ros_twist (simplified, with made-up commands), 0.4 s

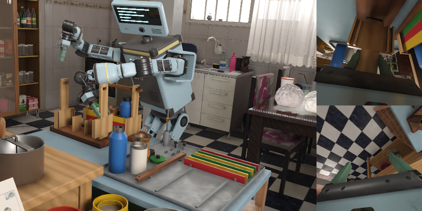R 491 -368 1136, 23 -8 -97, 33 94 0, 110. L 576 270 944, -22 62 -75, -97 -22 10, 50. Base. Camera 1474 1657 1397, -65 -72 -23, -75 66 7

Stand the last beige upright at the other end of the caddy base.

right_twist: {linear: {x: 0.000, y: 0.000, z: 0.000}, angular: {x: 0.00, y: 0.00, z: 0.00}}
right_gripper: {position: 0.110}
left_twist: {linear: {x: 0.000, y: 0.000, z: -0.018}, angular: {x: 0.00, y: 0.00, z: 0.00}}
left_gripper: {position: 0.040}
cmd_vel: {linear: {x: 0.000, y: 0.000}, angular: {z: 0.000}}
